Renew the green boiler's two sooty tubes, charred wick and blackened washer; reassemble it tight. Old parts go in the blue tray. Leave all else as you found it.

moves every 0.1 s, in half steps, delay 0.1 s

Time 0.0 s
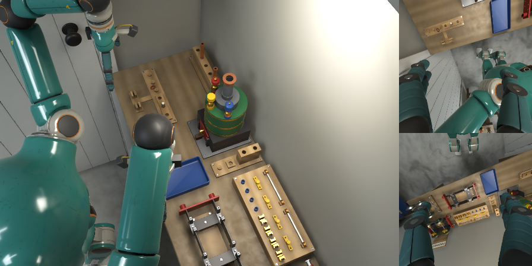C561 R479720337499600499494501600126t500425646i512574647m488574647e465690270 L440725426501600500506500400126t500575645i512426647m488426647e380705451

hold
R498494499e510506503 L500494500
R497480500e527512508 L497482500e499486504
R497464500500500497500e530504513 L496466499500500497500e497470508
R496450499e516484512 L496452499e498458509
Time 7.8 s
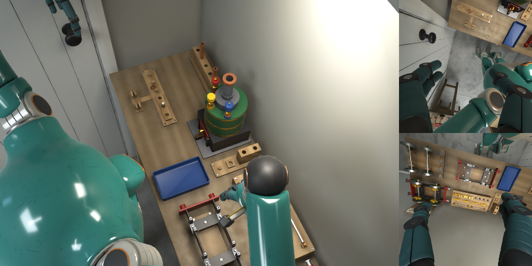C561 R526720317500600499439501579126t500425646i512574647m488574647e525689249 L414700442501600501561500420089t500554646i512448647m488448647e349679434

hold
hold
L500500503499502498500
L502502509499504496500
L502504516497506492500e496516511
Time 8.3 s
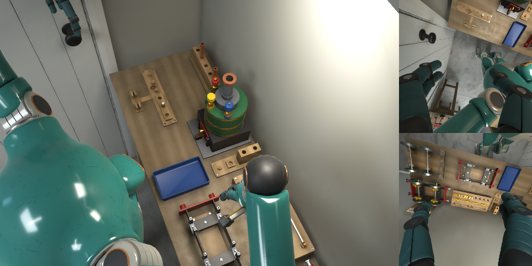C561 R526720317500600499439501579126t500425646i512574647m488574647e525689249 L414700442501600501560500420089t500554646i512448647m488448647e349679435

L504504522494508489500e497520515
L507506525495510486500e497528522
L510508530493514485500e499534528
L516510533494516482500e503538533
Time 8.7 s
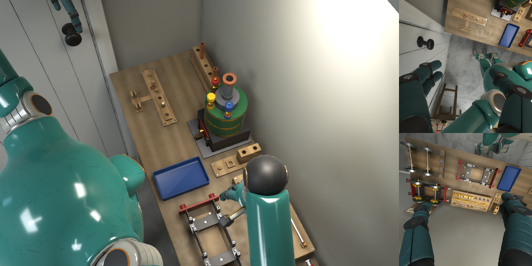C561 R526720317500600499439501579126t500425646i512574647m488574647e525689249 L415701446509600497555493417089t500554646i512448647m488448647e349684438

L524514537493520481500e508542537
L531516540494524479500e516544541
L538518539495526481500e527548545
L551518536495528481500e538546546
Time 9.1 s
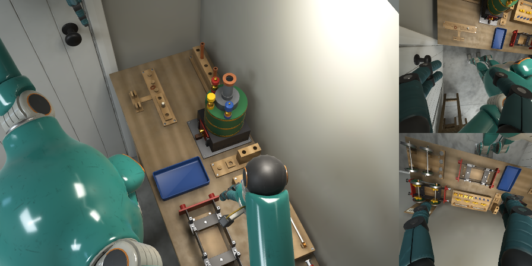C561 R526720317500600499439501579126t500425646i512574647m488574647e525689249 L420703454522597489540481410089t500554646i512448647m488448647e351693446

L563522532495532481500e548542546
L574518527500536480500e556536543
L586516520501538482500e570532542
L599514510505542484500e583524539
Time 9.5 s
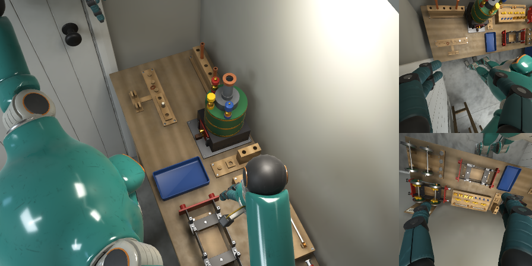C561 R526720318500600499439501579126t500425646i512574647m488574647e525689249 L434707461533592480513474404089t500554646i512448647m488448647e361702456

R503500500 L606510499509544485500e589508530
L611506487513544487500e596500522
L616500474517544489500e604488513
L621502460518544494500e608476502
